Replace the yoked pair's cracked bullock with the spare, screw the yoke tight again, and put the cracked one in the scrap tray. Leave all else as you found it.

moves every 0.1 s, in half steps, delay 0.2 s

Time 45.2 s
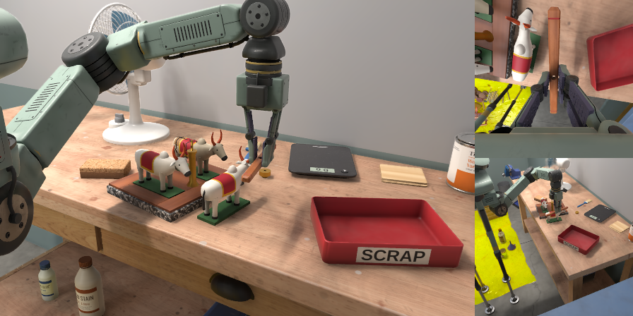C522 R517577423500600500596500473015e434538453

R517590487500486497500
R506580495498490499500
R501564498500494500500
R500542500
R500528500
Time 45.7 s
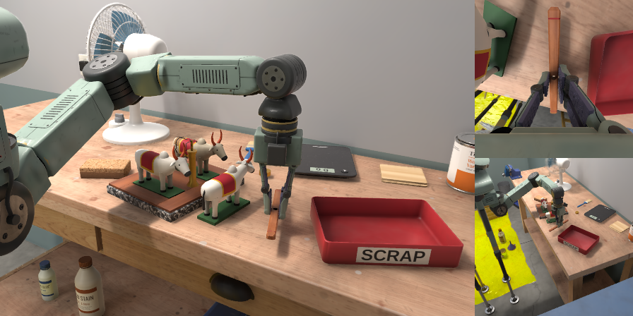C522 R521598419501600499599499485015e438546455

R500516500
R500508500
hold
hold
hold
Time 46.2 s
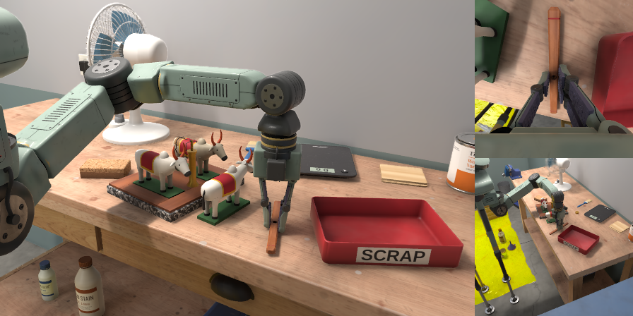C522 R521603419501600500599499485015e438547456

R500500500500500500540
R500500500500500500540
R500500500500500500540
R500500500500500500540
hold
hold
